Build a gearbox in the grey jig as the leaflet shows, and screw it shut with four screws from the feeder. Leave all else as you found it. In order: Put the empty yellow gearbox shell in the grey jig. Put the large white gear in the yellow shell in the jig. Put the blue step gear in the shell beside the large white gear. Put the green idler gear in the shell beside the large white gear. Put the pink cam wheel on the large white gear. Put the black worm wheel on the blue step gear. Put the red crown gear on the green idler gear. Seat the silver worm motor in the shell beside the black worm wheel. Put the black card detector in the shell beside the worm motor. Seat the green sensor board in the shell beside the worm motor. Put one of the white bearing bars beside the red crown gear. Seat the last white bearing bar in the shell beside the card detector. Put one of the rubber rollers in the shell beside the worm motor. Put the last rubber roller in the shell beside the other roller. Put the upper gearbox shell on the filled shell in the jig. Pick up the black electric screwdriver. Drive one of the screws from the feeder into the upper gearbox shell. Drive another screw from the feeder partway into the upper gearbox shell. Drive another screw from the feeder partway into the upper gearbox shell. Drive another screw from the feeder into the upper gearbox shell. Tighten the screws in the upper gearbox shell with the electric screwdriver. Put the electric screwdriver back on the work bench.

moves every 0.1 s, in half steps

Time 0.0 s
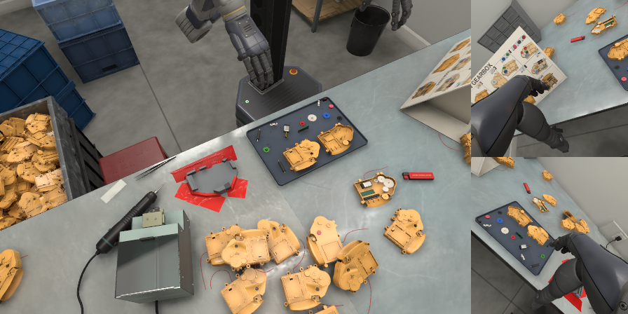C560 R504635396500600500563500422096t515488623i521606624m504606625r487607622l472604602e458641456 L596632444500600500437500578096t515512623i521394624m504394625r487393622l472396602e547635508

R500498502 L500498502
B501498499
B502492495
L499500502 B504483490
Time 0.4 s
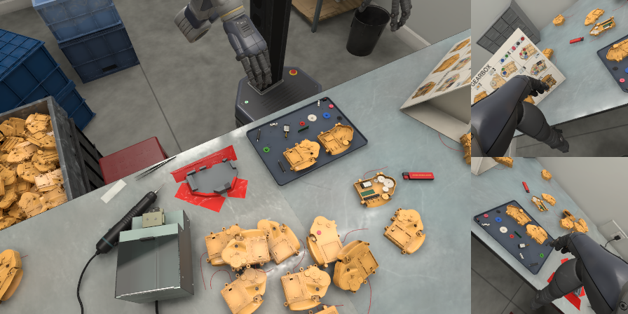C560 R502635395500600500562500422096t515488623i521606624m504606625r487607622l472604602e456641456 L595632442500600500438500578096t515512623i521394624m504394625r487393622l472396602e546634507

B507475486
B509467481
B510460477
B512455474
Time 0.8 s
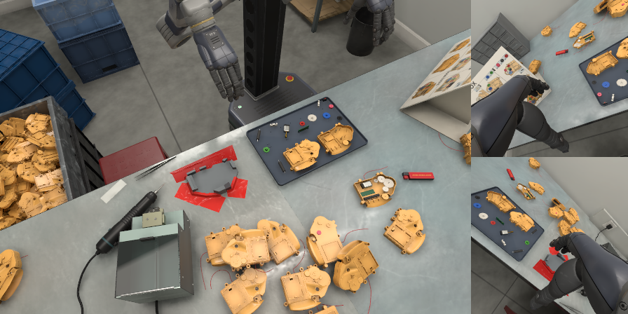C560 R483635385500600500557500418096t515488623i521606624m504606625r487607622l472604602e443641449 L578632426500600500443500582096t515512623i521394624m504394625r487393622l472396602e535635495

B513450471
R501498504 B514446469
B514443467
B514441466
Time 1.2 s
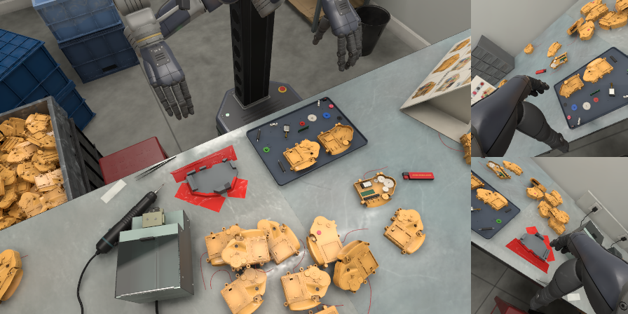C560 R452635372500600500548500413096t515488623i521606624m504606625r487607622l472604602e420641440 L551632403500600500451500587096t515512623i521394624m504394625r487393622l472396602e516635477

B515441466
B515442466
B514443467
B513446469
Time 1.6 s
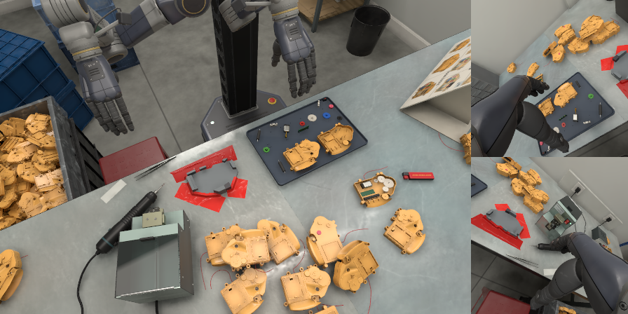C560 R418635362500600500539500408096t515488623i521606624m504606625r487607622l472604602e393641433 L520632382500600500461500592096t515512623i521394624m504394625r487393622l472396602e493635460

B513450471
B512455474
B510461478
B508468481
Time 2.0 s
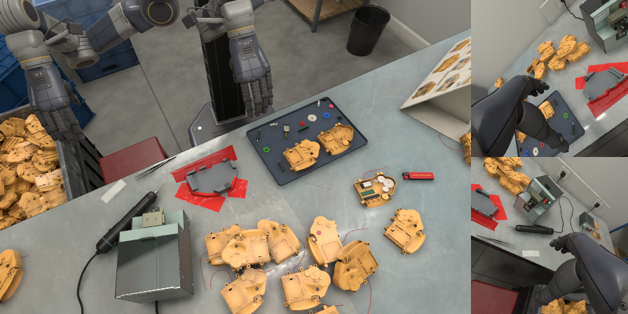C560 R393635356500600500532500405096t515488623i521606624m504606625r487607622l472604602e372641429 L495632369501600500468500595096t515512623i521394624m504394625r487393622l472396602e473635447

B507475485
B505483490
B502491495
hold
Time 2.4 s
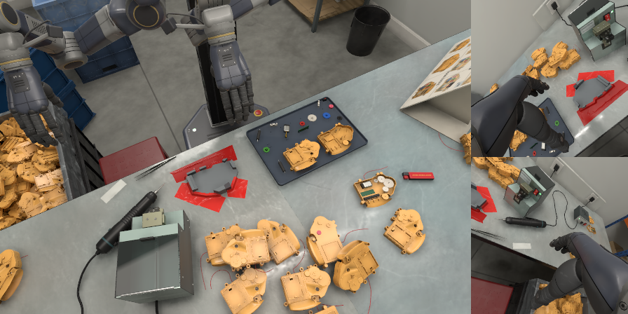C560 R384635355500600500529500404096t515488623i521606624m504606625r487607622l472604602e363641428 L487632365501600500470500596096t515512623i521394624m504394625r487393622l472396602e465635443

hold
hold
hold
hold
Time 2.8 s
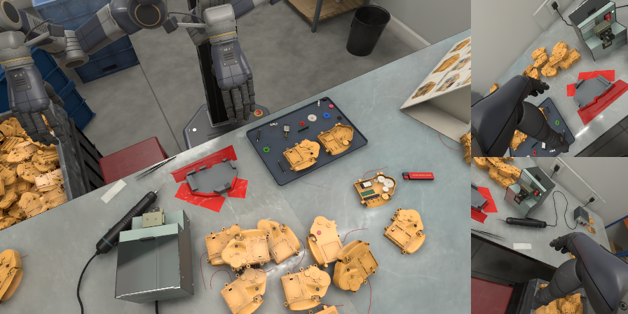C560 R384635355500600500529500404096t515488623i521606624m504606625r487607622l472604602e364641428 L488632365500600500470500596096t515512623i521394624m504394625r487393622l472396602e465635443

R500494502 L500494502
R503480503e500482500 L503480503e500482500
R503462503e500466500 L503464503e500466500
R501452504e500456498 L503454503e500456498
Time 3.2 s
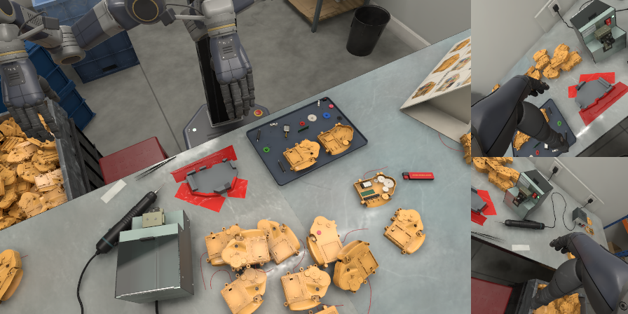C560 R384629355500600500529500404096t515488623i521606624m504606625r487607622l472604602e363637428 L487627365500600500470500596096t515512623i521394624m504394625r487393622l472396602e465630443

R501450504e499456496 L501452504e499454496
R500456502e500458498 L500456502e500458498
R502466501e500466502 L502466501e500464502
R502480501e503478505 L502480501e501478504
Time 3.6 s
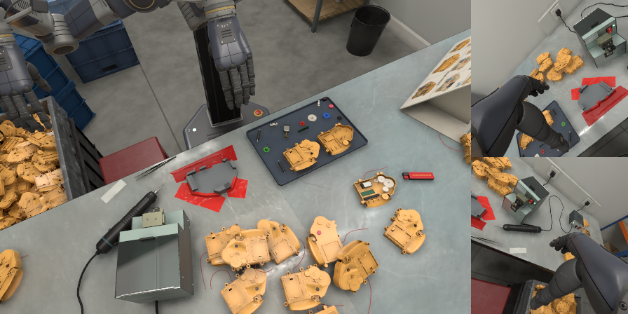C560 R384621355500600500529500404096t515488623i521606624m504606625r487607622l472604602e363628428 L488618365500600500470500596096t515512623i521394624m504394625r487393622l472396602e465621443

hold
R501498504
hold
hold
hold
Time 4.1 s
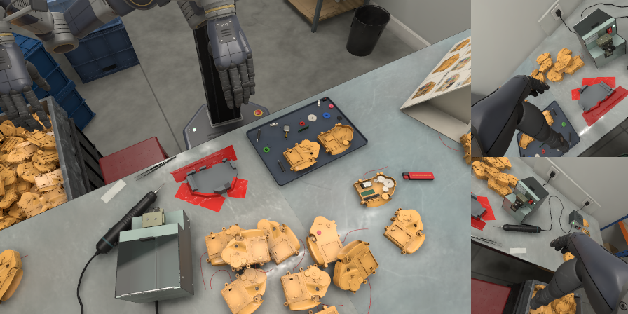C560 R384621355500600500529500404096t515488623i521606624m504606625r487607622l472604602e363627428 L487618365500600500470500596096t515512623i521394624m504394625r487393622l472396602e465620443

R502498500
R500500492500496500500
R500502477501492498500e506502474
R503506462503490495500e510504458
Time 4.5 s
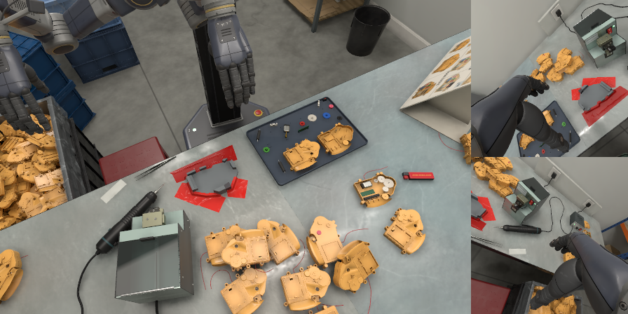C560 R384621353501600501532501405096t515488623i521606624m504606625r487607622l472604602e364627426 L488618365500600500470500596096t515512623i521394624m504394625r487393622l472396602e465620443

R506514449504486493500e515506445
R511520437506480492500e521506435
R520528431508478492500e527506427
R527538429510476491500e535506425
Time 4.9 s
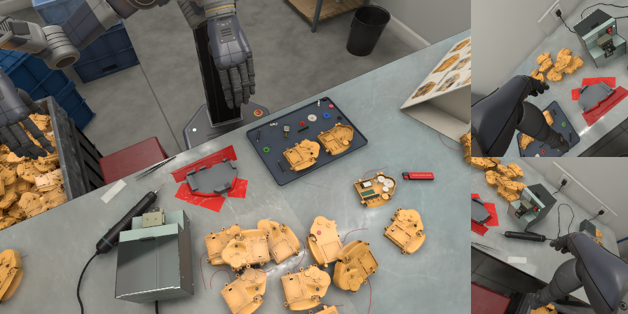C560 R387626339507600507545503411096t515488623i521606624m504606625r487607622l472604602e368628411 L487618365500600500470500596096t515512623i521394624m504394625r487393622l472396602e465620443

R538548431512474491500e541508426
R547554434512472491500e546506429
R552556444512474491500e546506437
R555554457511476493500e546506445
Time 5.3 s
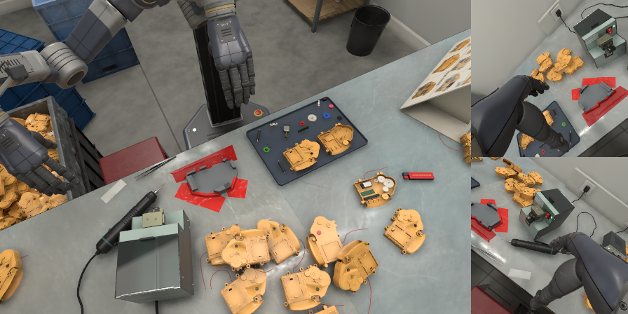C560 R397638324512597520563508423096t515488623i521606624m504606625r487607622l472604602e378629396 L488618365500600500470500596096t515512623i521394624m504394625r487393622l472396602e465620443

R552548468511478495500e542504454
R544538479509482496500e534502464
R530526488505488497500e525504477
R516514496
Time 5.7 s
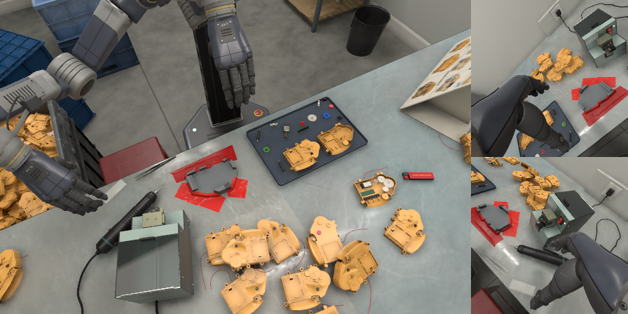C560 R406647319512595528574511433096t515488623i521606624m504606625r487607622l472604602e386630387 L488618365500600500470500596096t515512623i521394624m504394625r487393622l472396602e465620443

R507504502500498500500
hold
hold
R500496502
hold
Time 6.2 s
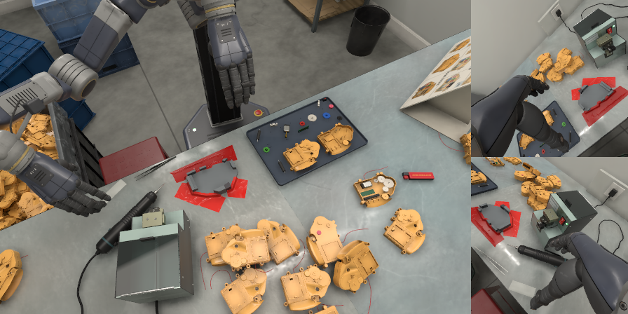C560 R407648319512595529574511434096t515488623i521606624m504606625r487607622l472604602e387630387 L488618365500600500470500596096t515512623i521394624m504394625r487393622l472396602e465620443

hold
L502496501498500500500
L505492497496498501500
L510486491492498502500e508504483
L513480486490498502500e514508474
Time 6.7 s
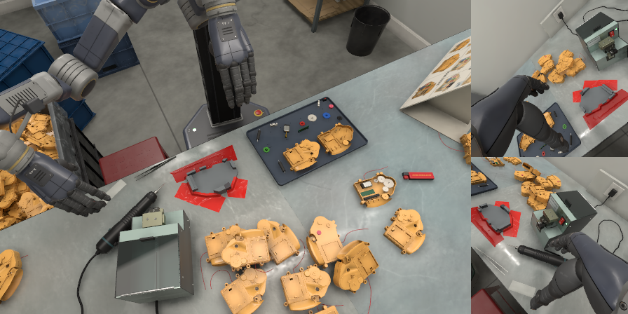C560 R407648319512595529574511434096t515488623i521606624m504606625r487607622l472604602e386630387 L488616364500600497470503595096t515512623i521394624m504394625r487393622l472396602e466620442

L516474482486496503500e517512471
L519468477484496502500e520512466
L522464474480498503500e524514463
L524460471478498502500e530516457
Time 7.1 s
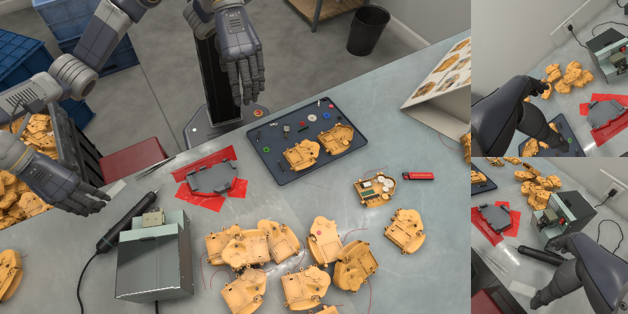C560 R407648319512595529574511434096t515488623i521606624m504606625r487607622l472604602e386630387 L492610358498599485467514593096t515512623i521394624m504394625r487393622l472396602e470623435

L526456471478498502500e536518454
L526454473475498500500e543520450
L524452473473500499500e549522450
L523454476474502496500e556524451
